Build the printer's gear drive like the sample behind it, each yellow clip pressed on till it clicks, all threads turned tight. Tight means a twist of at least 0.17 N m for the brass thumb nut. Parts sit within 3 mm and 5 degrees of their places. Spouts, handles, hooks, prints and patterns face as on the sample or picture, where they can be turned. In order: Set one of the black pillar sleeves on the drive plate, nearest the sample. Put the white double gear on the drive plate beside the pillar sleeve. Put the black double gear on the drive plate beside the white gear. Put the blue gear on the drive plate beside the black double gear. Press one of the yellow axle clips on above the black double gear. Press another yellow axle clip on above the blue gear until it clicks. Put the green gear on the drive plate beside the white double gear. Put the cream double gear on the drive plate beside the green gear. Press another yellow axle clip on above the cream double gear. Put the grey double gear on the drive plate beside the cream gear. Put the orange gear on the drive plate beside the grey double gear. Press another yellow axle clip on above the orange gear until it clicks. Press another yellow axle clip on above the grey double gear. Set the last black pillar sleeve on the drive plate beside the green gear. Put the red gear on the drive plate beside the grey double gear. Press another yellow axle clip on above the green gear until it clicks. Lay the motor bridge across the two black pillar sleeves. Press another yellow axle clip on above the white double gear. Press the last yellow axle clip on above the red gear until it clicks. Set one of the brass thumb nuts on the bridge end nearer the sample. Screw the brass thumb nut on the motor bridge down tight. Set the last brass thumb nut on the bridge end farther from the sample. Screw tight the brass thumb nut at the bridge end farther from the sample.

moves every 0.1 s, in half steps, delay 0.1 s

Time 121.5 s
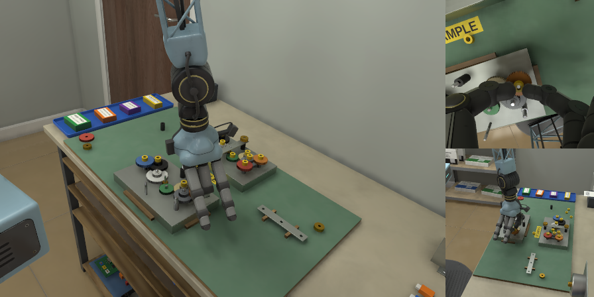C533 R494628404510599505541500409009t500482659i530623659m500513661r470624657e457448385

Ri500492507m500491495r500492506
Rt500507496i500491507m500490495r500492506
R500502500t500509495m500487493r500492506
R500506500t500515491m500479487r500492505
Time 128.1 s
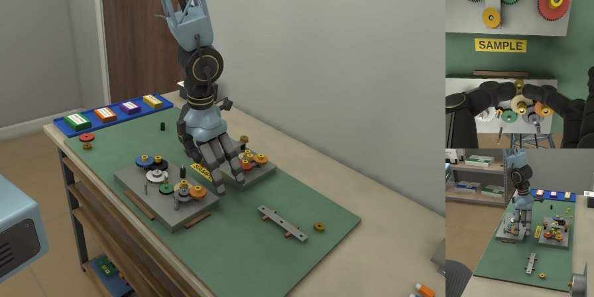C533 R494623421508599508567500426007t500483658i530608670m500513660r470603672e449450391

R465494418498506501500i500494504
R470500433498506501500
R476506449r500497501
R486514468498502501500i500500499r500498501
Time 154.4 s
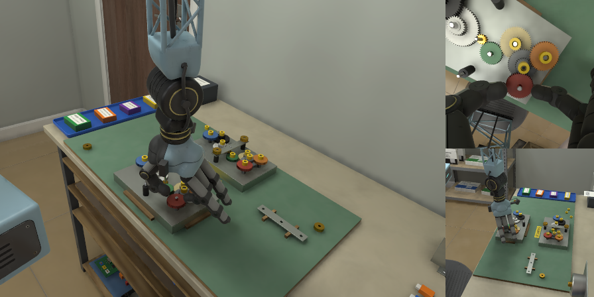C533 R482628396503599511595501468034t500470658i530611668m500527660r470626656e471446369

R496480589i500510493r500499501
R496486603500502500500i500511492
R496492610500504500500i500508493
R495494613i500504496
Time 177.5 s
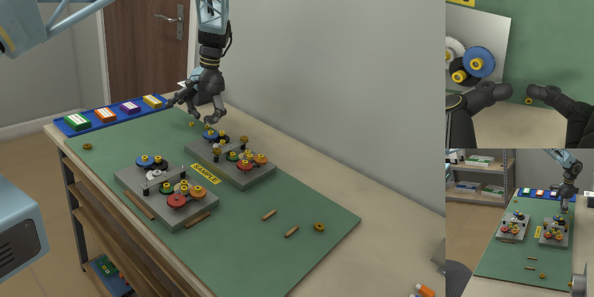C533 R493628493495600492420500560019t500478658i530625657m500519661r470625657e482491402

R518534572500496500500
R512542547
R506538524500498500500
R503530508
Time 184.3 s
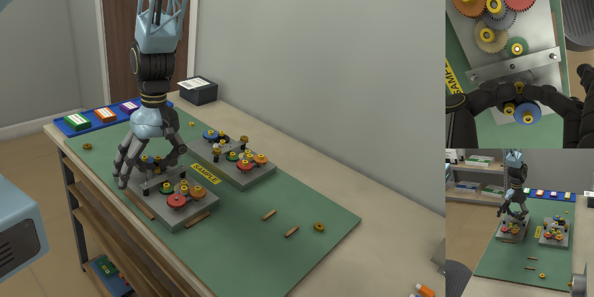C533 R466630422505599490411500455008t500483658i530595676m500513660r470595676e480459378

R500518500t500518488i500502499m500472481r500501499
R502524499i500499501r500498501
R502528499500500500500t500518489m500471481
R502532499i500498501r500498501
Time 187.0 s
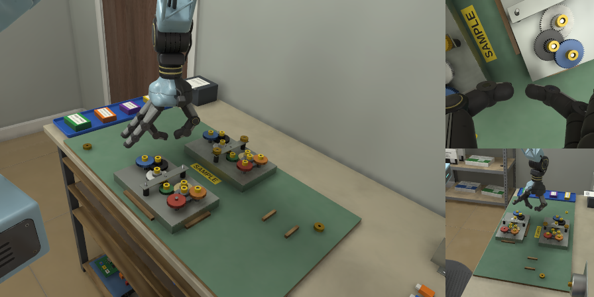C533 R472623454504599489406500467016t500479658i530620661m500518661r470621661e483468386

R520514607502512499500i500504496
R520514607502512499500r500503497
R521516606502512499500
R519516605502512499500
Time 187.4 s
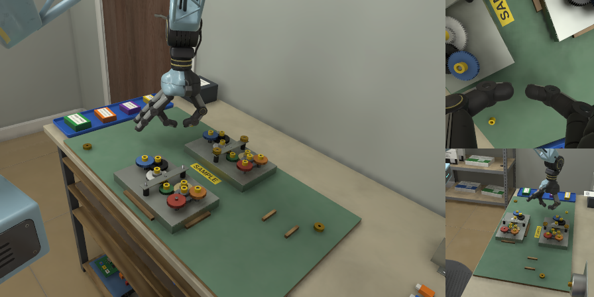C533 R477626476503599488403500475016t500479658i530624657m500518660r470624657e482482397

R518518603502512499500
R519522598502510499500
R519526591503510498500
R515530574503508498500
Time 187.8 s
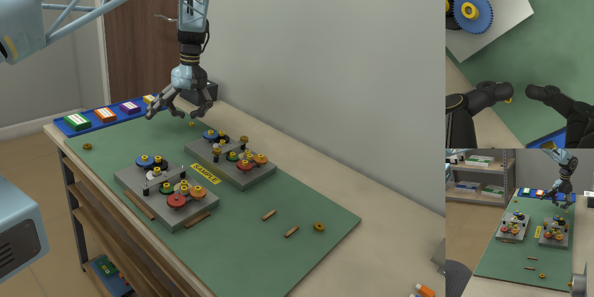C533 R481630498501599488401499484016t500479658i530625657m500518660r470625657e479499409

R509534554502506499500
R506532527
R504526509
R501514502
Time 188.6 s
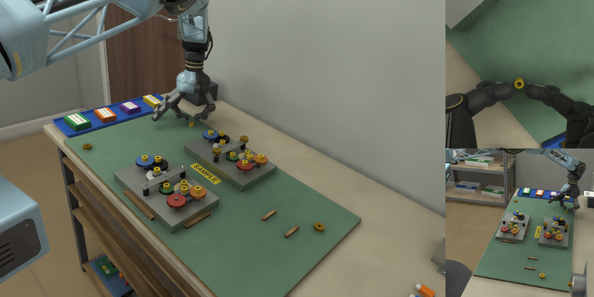C533 R483639510501599488401500488016t500479658i530625657m500518660r470625657e474515416

R500510500
R497520499
R497522499
R500516500503500501500
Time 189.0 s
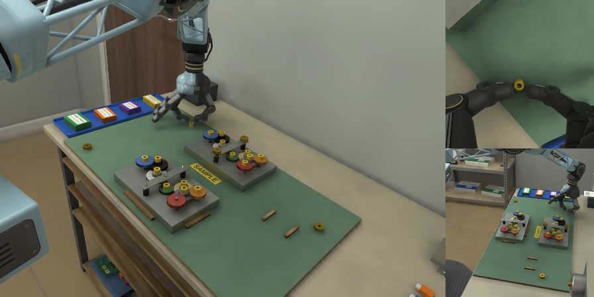C533 R483641510501599489401500488016t500479658i530625657m500518660r470625657e474516417

hold
R502502499
hold
hold
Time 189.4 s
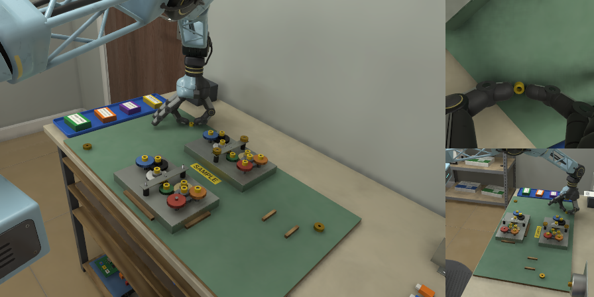C533 R483643510501599490401500488016t500479658i530625657m500518660r470625657e475517417

Rt500504500m500497500
Rt500505500m500495500
Rt500505500
Rt500501500m500495500
Rt500501498i500499501m500497498r500499501
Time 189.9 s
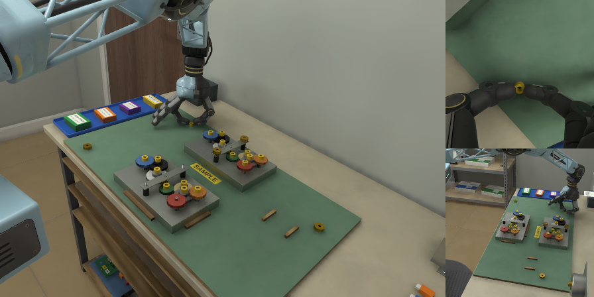C533 R483643510501599490401500488010t500482658i530625657m500515660r470625657e475517417

R500500500t500502498i500495505m500495497r500494505
R500498500i500493506m500496497r500493506
R500496500t500503498i500493506m500495498r500492506e503500498
R500484500t500504498i500494504r500492506e505494497
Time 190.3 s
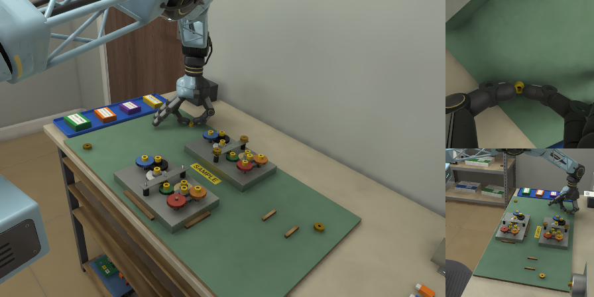C533 R483643510501599490401500488009t500482658i530621660m500514659r470620661e475516417

R499472496i500493505m500494497r500492506e504478492
R500454478t500505498i500492506m500493497r500492505e511450481
R500444457i500492505m500492496r500492505e523430466
R502444427t500506497i500492505m500492496r500492505
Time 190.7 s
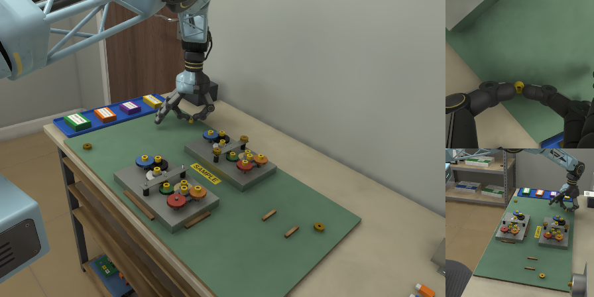C533 R482637508501599490401500488008t500483658i530612667m500514659r470611668e476511415

R500454405i500493504m500491496r500492505
R498466391i500492504r500492504
R499472388
R500478387i500494503m500491495r500495502
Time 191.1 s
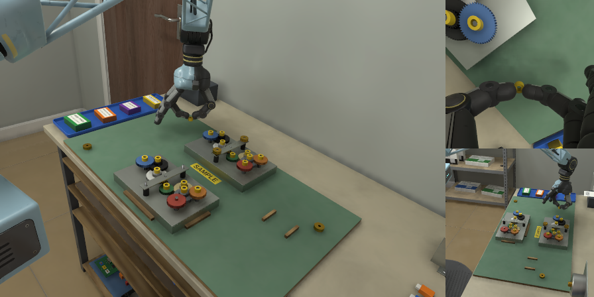C533 R483628490502600491401501488008t500483658i530603672m500513660r470601674e482491403

R500480387i500495503r500497502
R499482386
R499484386497500499500
R499484386
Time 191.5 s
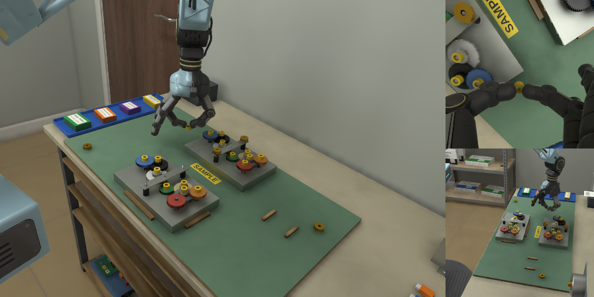C533 R482624470502600491401500488008t500483658i530597676m500513660r470596676e485475389

R500486387
R500486387e509450437
R500488387
R500488387
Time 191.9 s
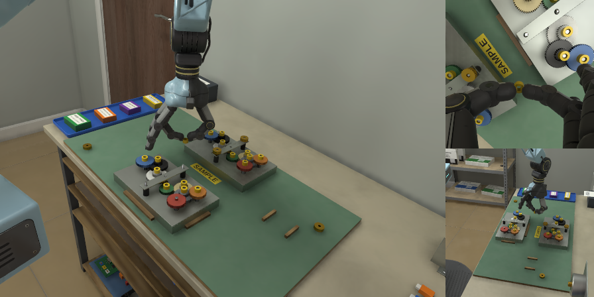C533 R482620443502600490401501488008t500483658i530595676m500513660r470596676e485462377

R499490386
R499492386
R500494387
R500500390
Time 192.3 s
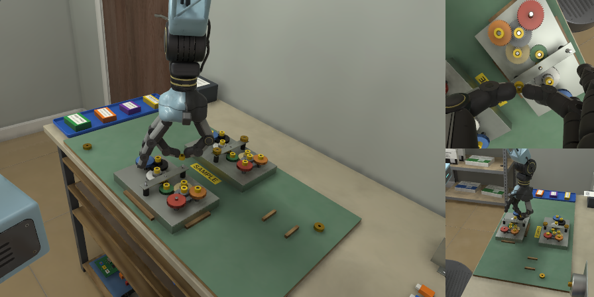C533 R482618423502600490401501488008t500483658i530595676m500513660r470595676e484452364

R500506397
R499520419
R500530445
R500534471
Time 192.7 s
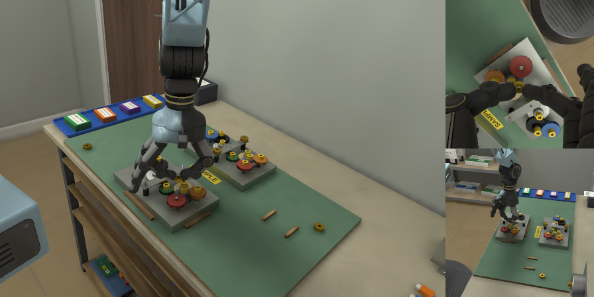C533 R482619399502600490401500488008t500483658i530595677m500513660r470595676e482446356

R500528488
R501518497
R501508502
R501502502
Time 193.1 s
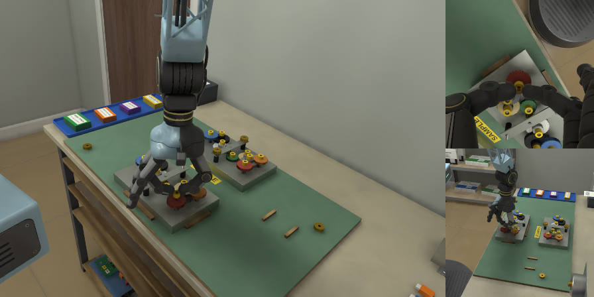C533 R482625395501599490401500488008t500483658i530595677m500513660r470595676e483449360

hold
hold
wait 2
R501504502
R501508502
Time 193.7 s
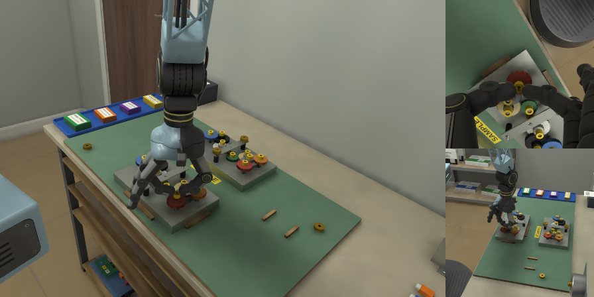C533 R482626395501599490401500488008t500483658i530595677m500513660r470595676e483449360

R500510500
R497508499
R500508500
R500506500
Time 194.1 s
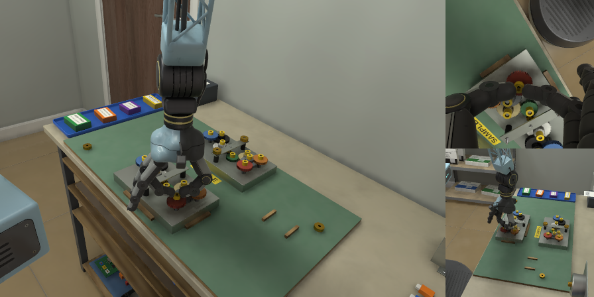C533 R482627395501599490401500488008t500483658i530595677m500513659r470595676e484450361

hold
hold
R502506499t500511493i500503498m500484491r500503498
R502512499t500517489i500504498m500476484
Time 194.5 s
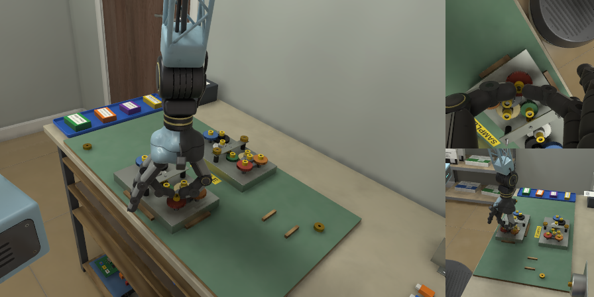C533 R482628395501599490401500488008t500483658i530595676m500513660r470596676e484450362

R500518500t500518488i500501499m500473481r500501499
R500524500i500499500r500499500
R500528500i500498501m500472482r500498501
R500530500i500498501r500498501
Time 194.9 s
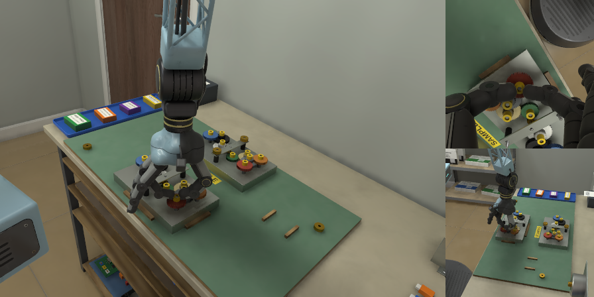C533 R482629395502599490401501488009t500483656i530596675m500515658r470596675e484451363

R500530500
R500526500
R500516500
R500504500
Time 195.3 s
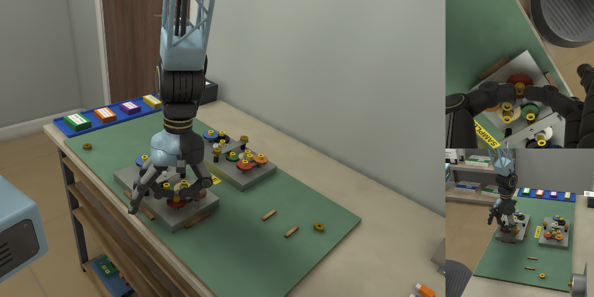C533 R482629395502599490401501488009t500483655i530595676m500515657r470595676e484451364

R500498500
R500494500
hold
hold
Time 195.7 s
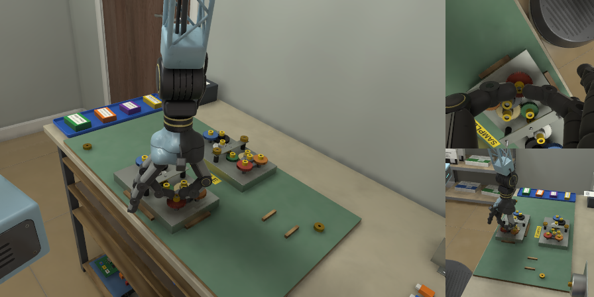C533 R482628395501599490401500488007t500483658i530595676m500514660r470595676e484451363

R500498500
hold
Rt500514491m500478486
Rt500505497m500492496
Rt500499500m500501500
R502488499
R504474499t500499500
R521458498503506501500t500498500m500502500
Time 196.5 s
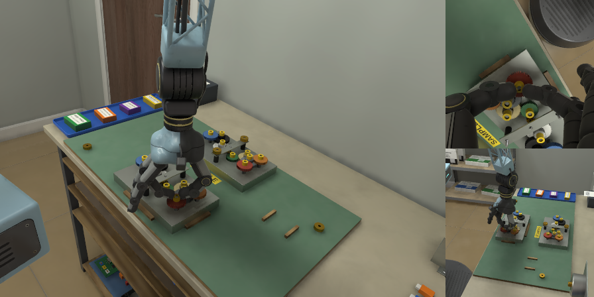C533 R482627395501599490401500488008t500483658i530595676m500514660r470595676e484450362

R542454499503514501500t500495500i500514492m500505500r500514492
R574466497503526501500t500493500i500519489m500508500r500517491
R597486498503534501500t500491500i500520488m500510500r500517490
R610502500503538501500i500516489m500507500r500515490
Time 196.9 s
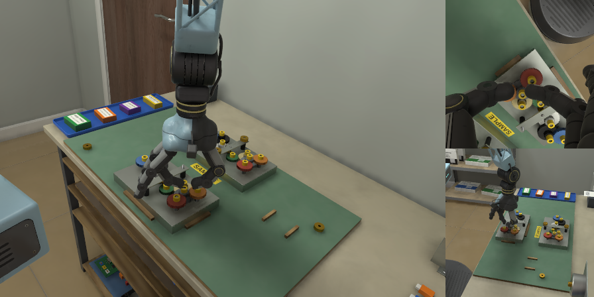C533 R490619395501600491400500498017t500479658i530606670m500519660r470606670e485446351

R612512499503538501500i500511492r500512490
R609516498504538499500i500507494r500509493
R609518498503538498500
R609518498503536498500i500502498r500505496
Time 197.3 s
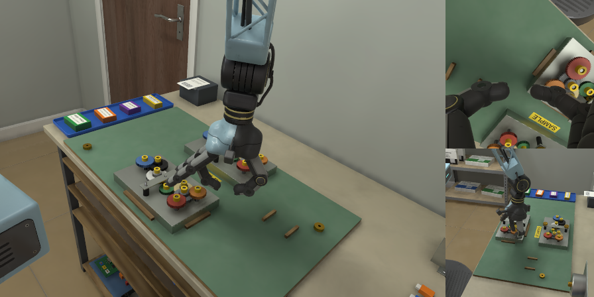C533 R513621395498600493403499525030t500473658i530623659m500526660r470620661e495452344

R609520498503536498500i500504497e545542480
R609522498503536498500r500502498e543544481
R607524499504538495500i500502498e540544488
R607524499504536495500e537546495
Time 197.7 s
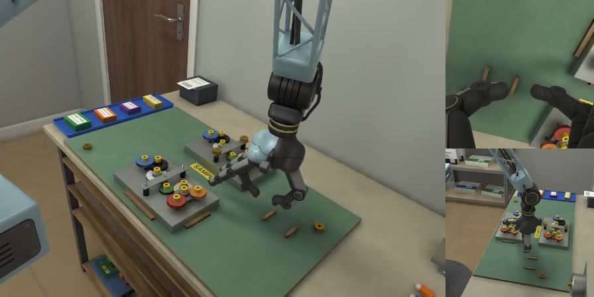C533 R535625394497600496413499550031t500472658i530624657m500526660r470625657e505461339

R604526498502536496500
R600530496502534496500
R590532498502532496500
R573534498502524496500
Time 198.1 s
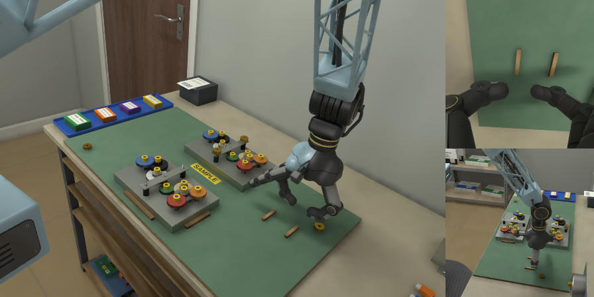C533 R557631394498600498429500571031t500472658i530625657m500526660r470625657e513471339

R552536499502518496500
R527532501
R508526502
R500516500501500497500
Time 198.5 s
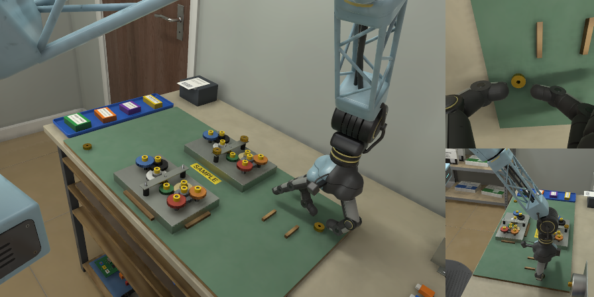C533 R569638394499600499440500580031t500472658i530625657m500526660r470625657e518480340

R500508500
R500502500502500499500
hold
hold
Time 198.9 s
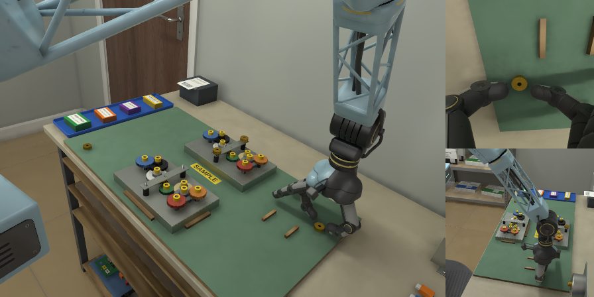C533 R569640394500600500440500580031t500472658i530625657m500526660r470625657e519482340

R498500501
hold
hold
R498508501
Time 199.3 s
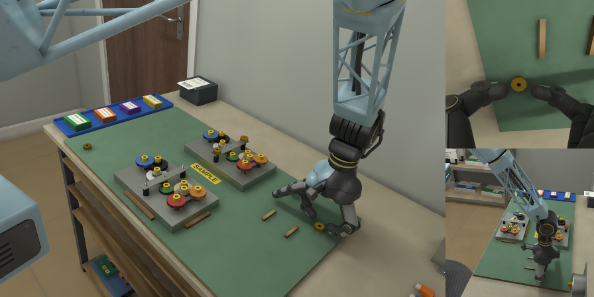C533 R569640394500600500440500580031t500472658i530625657m500526660r470625657e519482340

R497518499
R497522499
R500518500
hold
